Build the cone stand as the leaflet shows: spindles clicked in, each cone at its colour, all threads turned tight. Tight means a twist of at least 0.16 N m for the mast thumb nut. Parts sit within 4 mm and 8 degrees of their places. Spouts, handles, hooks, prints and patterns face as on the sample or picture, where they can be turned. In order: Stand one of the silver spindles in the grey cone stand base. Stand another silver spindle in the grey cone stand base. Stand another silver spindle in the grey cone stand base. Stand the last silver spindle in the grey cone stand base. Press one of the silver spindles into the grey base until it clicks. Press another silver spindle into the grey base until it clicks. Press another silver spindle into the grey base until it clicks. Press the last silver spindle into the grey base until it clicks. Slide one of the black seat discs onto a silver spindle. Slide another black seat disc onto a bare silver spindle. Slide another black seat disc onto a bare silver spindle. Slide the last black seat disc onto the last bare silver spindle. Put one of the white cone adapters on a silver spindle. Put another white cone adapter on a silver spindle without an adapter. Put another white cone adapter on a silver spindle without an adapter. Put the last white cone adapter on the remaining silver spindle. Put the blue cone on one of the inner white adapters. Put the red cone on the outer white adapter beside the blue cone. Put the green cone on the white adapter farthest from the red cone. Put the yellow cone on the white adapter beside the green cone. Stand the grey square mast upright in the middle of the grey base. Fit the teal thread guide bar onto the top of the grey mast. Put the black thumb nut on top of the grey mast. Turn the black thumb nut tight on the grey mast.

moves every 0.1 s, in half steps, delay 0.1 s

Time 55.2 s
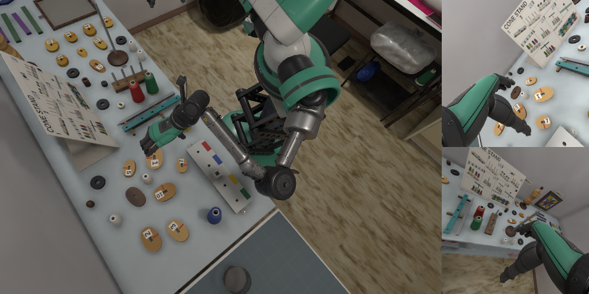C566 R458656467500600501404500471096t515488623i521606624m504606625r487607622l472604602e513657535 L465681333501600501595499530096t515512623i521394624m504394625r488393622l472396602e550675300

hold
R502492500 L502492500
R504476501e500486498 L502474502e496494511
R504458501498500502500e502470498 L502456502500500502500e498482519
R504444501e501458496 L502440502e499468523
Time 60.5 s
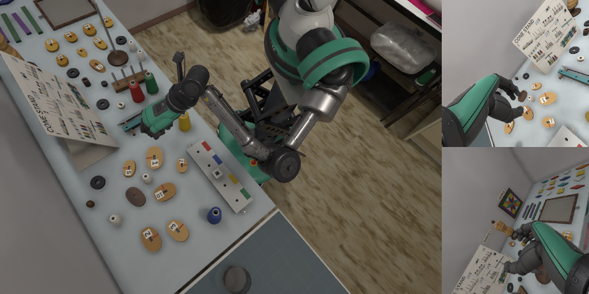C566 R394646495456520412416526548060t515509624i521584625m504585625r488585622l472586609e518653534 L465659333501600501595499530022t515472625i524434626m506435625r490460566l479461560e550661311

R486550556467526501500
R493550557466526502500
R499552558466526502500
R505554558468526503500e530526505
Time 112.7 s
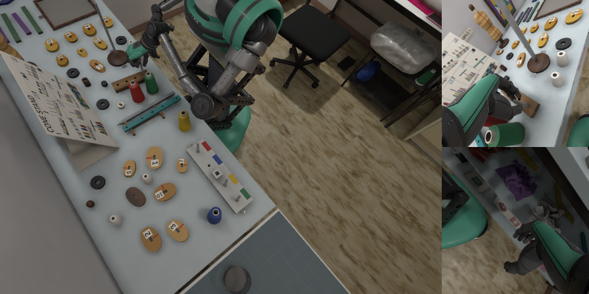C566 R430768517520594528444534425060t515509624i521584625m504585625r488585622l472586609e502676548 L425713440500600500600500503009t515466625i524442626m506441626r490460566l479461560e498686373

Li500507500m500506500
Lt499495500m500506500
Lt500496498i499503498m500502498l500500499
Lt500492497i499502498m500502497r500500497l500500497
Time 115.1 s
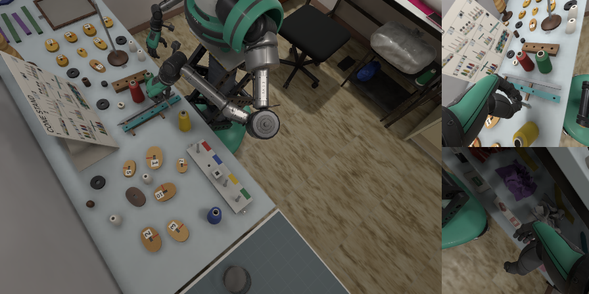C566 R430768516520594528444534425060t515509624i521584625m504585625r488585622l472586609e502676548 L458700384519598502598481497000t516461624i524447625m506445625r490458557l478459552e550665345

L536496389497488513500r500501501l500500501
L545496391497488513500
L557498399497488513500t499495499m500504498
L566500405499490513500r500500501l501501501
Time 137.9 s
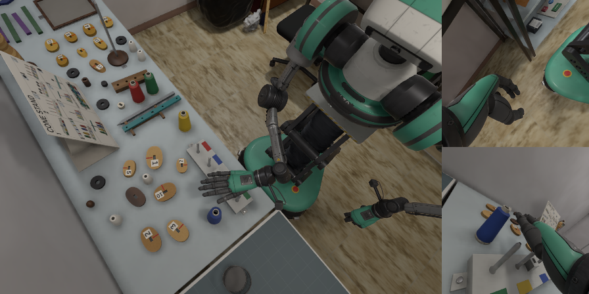C566 R518720300453588493413453487029t555604574i527643597m504653602r482645598l460623585e563698390 L666768293531594514586466538030t515476624i524431625m507431626r490460566l478461559e700638274

R519524475e486484476
R508528492e482488492
R500528502e488494501
R498522502
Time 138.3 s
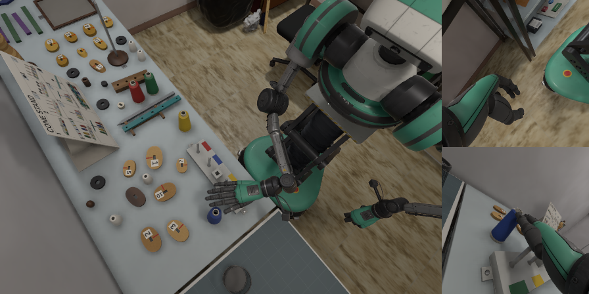C566 R522725295453588493413453487029t555604574i527643597m504653602r482645598l460623585e560696387 L666768293531594514586466538030t515476624i524431625m507431626r490460566l478461559e700638274

R500520500
R500520500
R500526502
R498530502
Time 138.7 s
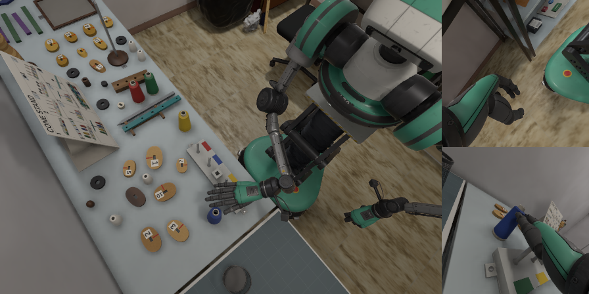C566 R522727295453588492413453487029t555604574i526643597m504653602r482645598l460623585e561696387 L666768293531594514586466538030t515476624i524431625m507431626r490460566l478461559e700638274

R498530502
hold
hold
hold
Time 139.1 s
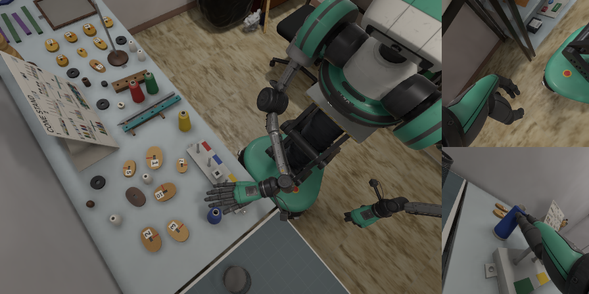C566 R521727295455589492412454487029t555604574i526643597m504653602r482645598l460623585e561696387 L666768293531594514586466538030t515476624i524431625m507431626r490460566l478461559e700638274

R501508504
R501486504
R500454502
R500424500
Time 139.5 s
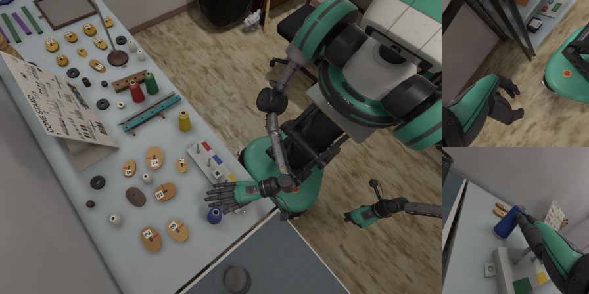C566 R522726295455589493412455486029t555604574i526643597m504653602r482645598l460623585e560696387 L666769293531594514586466538030t515476624i524431625m507431626r490460566l478461559e700638274

R500408502e482486492
R500410502e481484488
R498422500
R498440500
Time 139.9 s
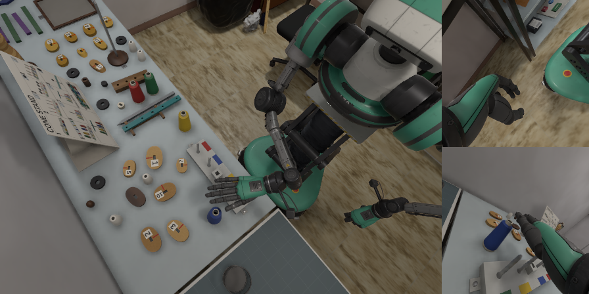C566 R522708295453588493413453487029t555604574i526643597m504653602r482645598l460623585e557693386 L666768293531594514586466538030t515476624i524431625m507431626r490460566l478461559e700638274

R500456500
R502470500
R500484500
hold
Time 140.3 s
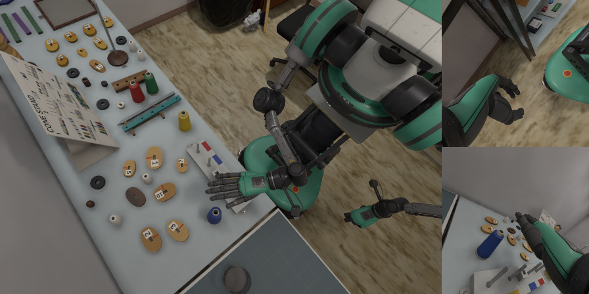C566 R522700295453588493413453487029t555604574i526643597m504653602r482645598l460623585e556692384 L666768293531594514586466538030t515476624i524431625m507431626r490460566l478461559e700638274

hold
R500500500
hold
Rt504498501i500499502
Rt519481511i499491510m501494506r500491508l500498502
Rt522452530i499480518m502479516r502455523l502481514
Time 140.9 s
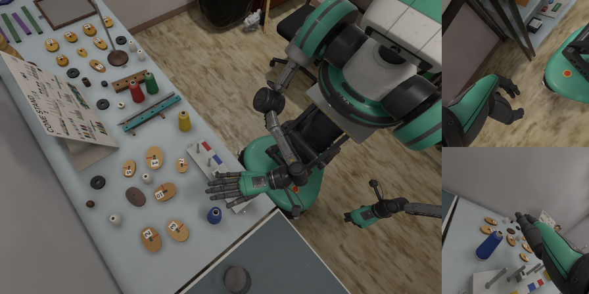C566 R521700295453588493413453487030t557603575i526643598m504653602r482645598l460623585e556692384 L666768293531594514586466538030t515476624i524431625m507431626r490460566l478461559e700638274

Rt500424544i498472522m502467521r506411507l511438515
Rt457409540i498473517m502461516r507408463l517421486
Rt441427523i499481510m501473508r505441451l514440462
Rt458458505r502482464l511475463
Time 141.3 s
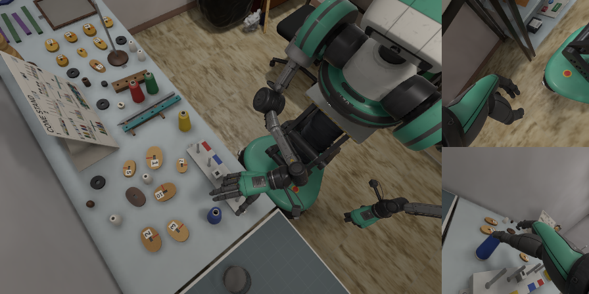C566 R522700295453588493413453487080t551518624i524613621m506614624r489545592l470548591e556692384 L666768293531594514586466538030t515476624i524431625m507431626r490460566l478461559e700638274

Rt482480497i500496502l505497483
Rt491492497r500500494l502500494
Rl501501496
hold
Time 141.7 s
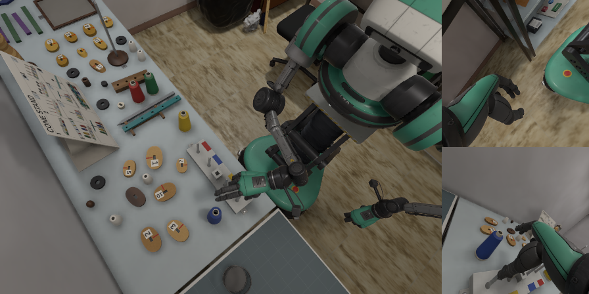C566 R522700295453588493413453487096t518489623i524606624m506607625r490540569l479539562e556692384 L666768293531594514586466538030t515476624i524431625m507431626r490460566l478461559e700638274

R494496508500498500500t498509501i500493501m500495500r500500498
R482486527500490502500t499514502i500487501m500489500
R464476549501482504500t499516501i500486500m500488500
R452466568502474508500t500507500i500489500m500488500e445510593
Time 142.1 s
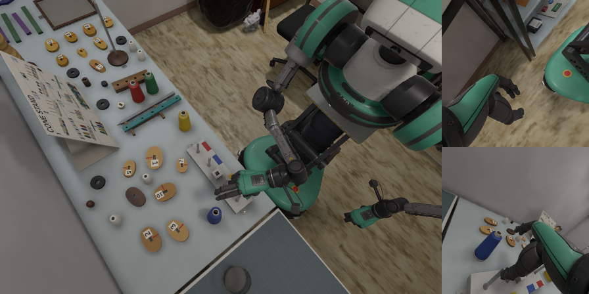C566 R519698298453588491414452483085t515498624i524596625m506599625r490540566l479539560e553693390 L666769293531594514586466538030t515476624i524431625m507431626r490460566l478461559e700638274

R445462580502470510500t500505500i500495500m500495500e439502610
R440460588502470510500i500497500m500495500e444494624
R438462588504468507500i500499500m500496500e451482628
R438466588507468503500e454468630
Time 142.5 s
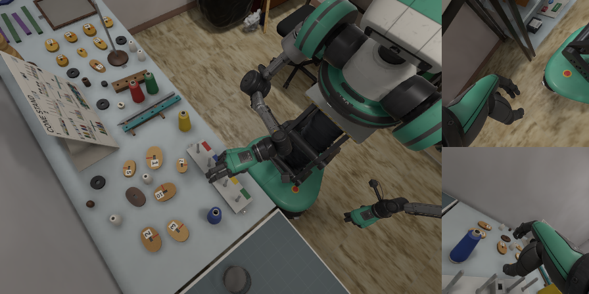C566 R508690314450585483422447466069t515505624i524588625m506591625r490540566l479539560e541692414 L666768293531594514586466538030t515476624i524431625m507431626r490460566l478461559e700638274

R436468589510468498500e457454627
R434466587511468493500e463440623
R433466583512468489500e467428616
R439468575510470490500
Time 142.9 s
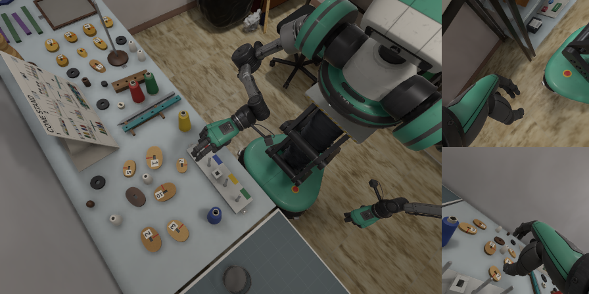C566 R495683331456587478432451445068t515505624i524588625m506588625r490540566l479539560e533681439 L666768293531594514586466538030t515476624i524431625m507431626r490460566l478461559e700638274

R449470565508474490500
R462476550505480493500
R475484534503488495500
R488494517
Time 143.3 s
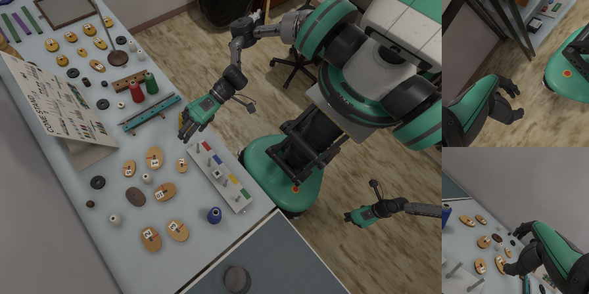C566 R486678343465590476440458432067t515505624i524588625m506588625r490540566l479539560e531669453 L666768293531594514586466538030t515476624i524431625m507431626r490460566l478461559e700638274

R495498505500498500500
hold
hold
hold
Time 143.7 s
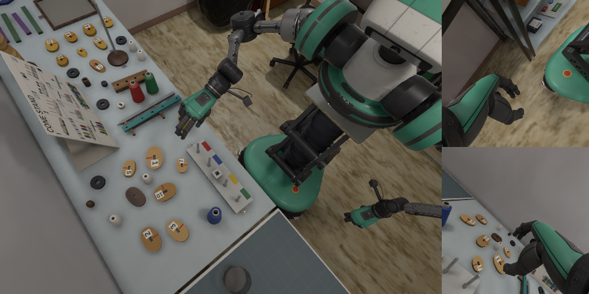C566 R485678344465590475441458431067t515505624i524588625m506588625r490540566l479539560e531668454 L666768293531594514586466538030t515476624i524431625m507431626r490460566l478461559e700638274

B501497500
B504490500
B509480500
B513471500
B516463500
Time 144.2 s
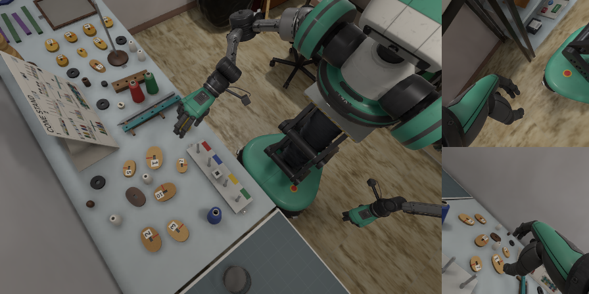C566 R481677346465590475441458431067t515505624i524588625m506588625r490540566l479539560e525668457 L662769295531594514586466538030t515476624i524431625m507431626r490460566l478461559e694638278

B519456499
B522449499
B524444499
B526439500
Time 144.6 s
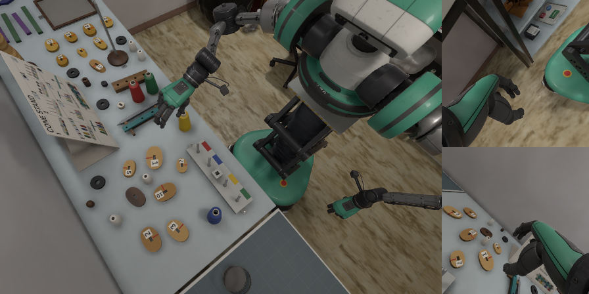C566 R462677356465590475441458431067t515505624i524588625m506588625r490540566l479539560e506668467 L644769305531594514586466538030t515476624i524431625m507431626r490460566l478461559e675638288

B528435500
B530432500
B530431499
B530432499
